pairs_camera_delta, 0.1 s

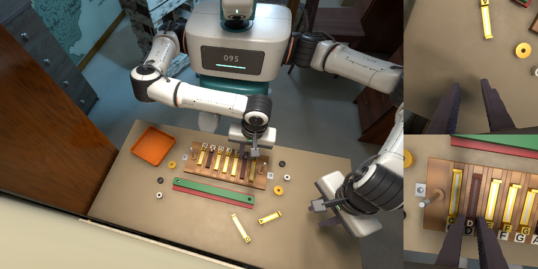R 155 75 719, 7 52 85, -96 -18 19, 20. L 325 224 570, 8 52 85, -34 -79 51, 33. Base. Camera 715, -7 -52 -85

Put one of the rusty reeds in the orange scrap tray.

R: position x=+1 y=+6 z=+9 rotation rx=+0.0 ry=+0.1 rz=+0.1
